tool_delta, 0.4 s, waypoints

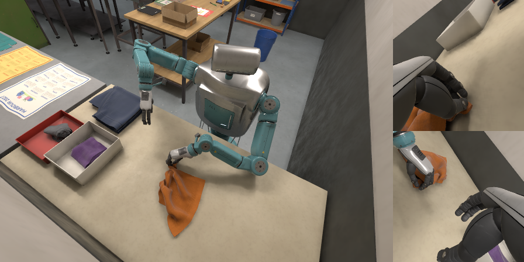R -188 711 634, 0 100 -4, -3 -4 -100, 67, tips 15 6 124, 22 88 125, 4 88 126. L -59 868 462, -28 96 -7, 93 29 24, 0, tips 14 -42 122, 21 -57 125, 4 -57 124. Base. Camera 1684, 6 79 61, 100 -7 0

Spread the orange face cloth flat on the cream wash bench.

R500500500500500500501t500500500i500499500m500500500 L545492509498501502505t501505502i500500500m500500500 B500500500
